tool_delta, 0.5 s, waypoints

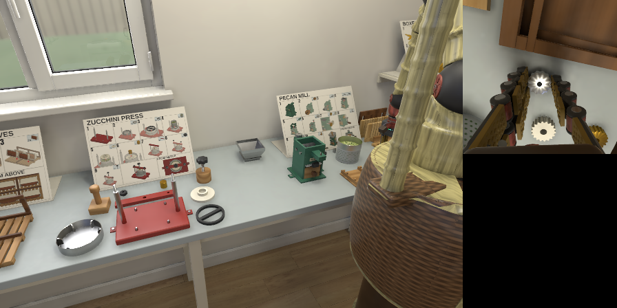R 669 663 1121, 0 100 1, 54 1 -84, 28. Base. Camera 690, -2 48 88, 100 4 0

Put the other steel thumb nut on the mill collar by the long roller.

R500499485499500500488 B500500500
